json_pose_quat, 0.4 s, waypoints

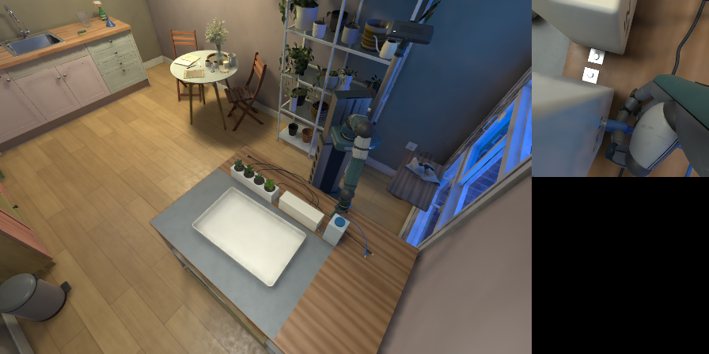R 634 -181 851, 81 12 -57, -51 -34 -79, 2, tips 16 34 106, 21 56 108, 6 46 62. Base. Camera 1270 -691 2159, -63 6 -77, 8 100 2
{"arm": {"position": [0.634, -0.181, 0.851], "rotation": [0.305, -0.742, 0.486, -0.346], "gripper": 0.002, "thumb": [0.016, 0.034, 0.106], "index": [0.021, 0.056, 0.108], "middle": [0.006, 0.046, 0.062]}, "base": [0.000, 0.000, 0.000]}

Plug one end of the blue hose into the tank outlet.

{"arm": {"position": [0.642, -0.186, 0.852], "rotation": [0.301, -0.740, 0.495, -0.341], "gripper": 0.000, "thumb": [0.019, 0.048, 0.098], "index": [0.022, 0.037, 0.096]}, "base": [0.000, 0.000, -0.001]}
